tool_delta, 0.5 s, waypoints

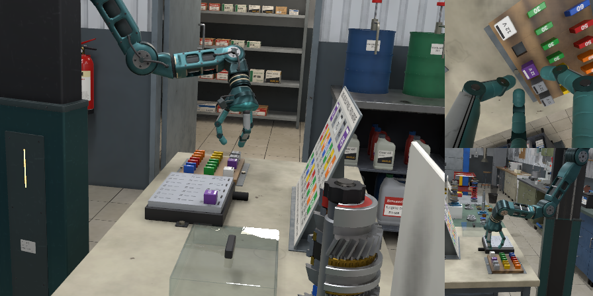R 67 374 1570, 0 100 0, -38 0 93, 31, tips 0 -14 153, 37 21 152, -12 7 152. Base. Camera 480, 1 25 97, 100 -5 0

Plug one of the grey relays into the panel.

R469554540496500500501t500500500i501500500m500500500 B501500500
